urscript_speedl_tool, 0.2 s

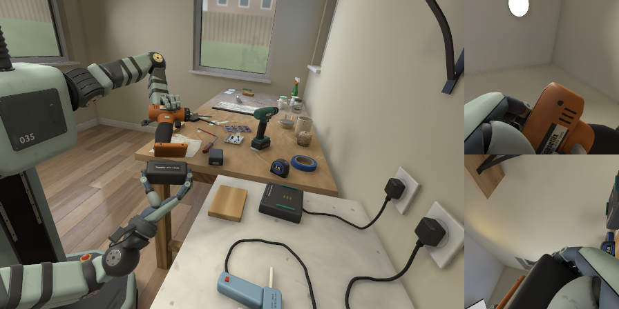R -131 287 452, -20 -75 63, 95 2 33, 81, tips 13 -6 103, 17 94 99, 3 95 102, -10 96 98. L -155 199 608, 40 25 -88, -2 97 26, 33, tips 14 -21 104, 17 -67 107, 3 -65 106, -10 -66 102. Camera 416, 4 44 89, 100 -10 0

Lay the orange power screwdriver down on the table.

speedl(in_tool([0.002, 0.000, -0.010, 0.00, 0.00, 0.00]), a=5) # right
rq_move(23) # right
set_thumb([0.000, 0.000, 0.000]) # right
set_index([0.000, 0.000, 0.000]) # right
set_middle([0.000, 0.000, 0.000]) # right
set_ring([0.000, 0.005, 0.000]) # right
speedl(in_tool([0.000, 0.000, 0.000, 0.00, 0.00, 0.00]), a=5) # left
rq_move(198) # left
set_thumb([0.000, 0.000, 0.000]) # left
set_index([0.000, 0.000, 0.000]) # left
set_middle([0.000, 0.000, 0.000]) # left
set_ring([0.000, -0.018, 0.003]) # left
